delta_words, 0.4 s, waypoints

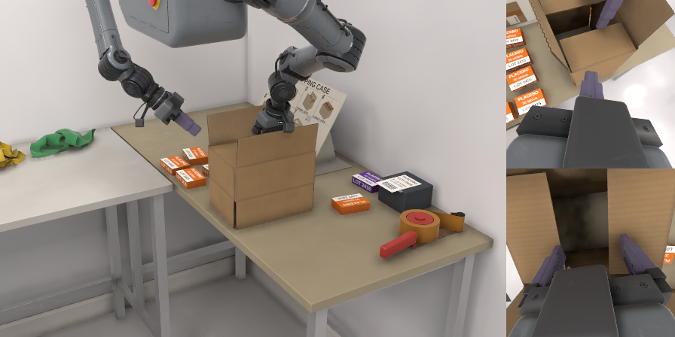R 51 770 1859, -14 96 23, 85 0 53, 94. L -161 715 1857, 75 66 -3, -7 4 -100, 0. Base. Camera 972, 0 41 91, 100 -1 0

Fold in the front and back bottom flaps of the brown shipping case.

R left 1 down 2 tipaway 0 close 1 L left 16 up 7 away 32 tipaway 1 cw 16 tipleft 5 B500500500
